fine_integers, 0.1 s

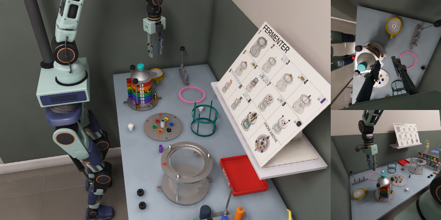R 451 118 275, 1 0 -100, 90 44 1, 41. Base. Camera 235 -1204 1065, 15 73 -67, 98 -20 0
45063,11783,27526,16543,26676,83,4148,0,0,0

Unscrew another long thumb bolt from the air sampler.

41027,8015,28026,21358,23060,-101,4151,6,-3,-1
